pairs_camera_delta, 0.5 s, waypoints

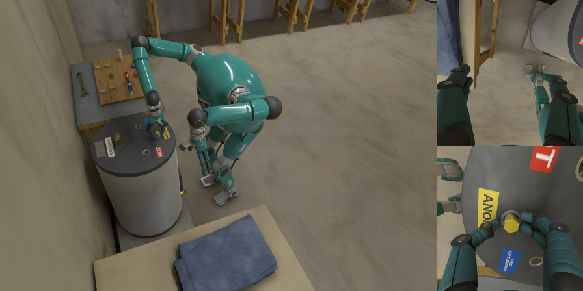R -338 -71 1678, -3 69 72, -80 41 -43, 34, tips 0 -26 145, 12 25 146, -12 25 147. L -86 60 1276, -3 69 73, -52 -63 57, 126, tips 0 75 145, 12 -74 147, -12 -74 147. Base. Camera 2001, 3 -69 -73

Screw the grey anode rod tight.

R: position x=-2 y=+0 z=+1 rotation rx=+2.3 ry=-46.0 rz=-47.5 grip=+1 thumb thumb_x=+0 thumb_y=+0 thumb_z=+0 index index_x=+0 index_y=+0 index_z=+0 middle middle_x=+0 middle_y=+0 middle_z=+0 | L: position x=+0 y=+0 z=+0 | base forward=+0 left=+0 turn_left=+0.0
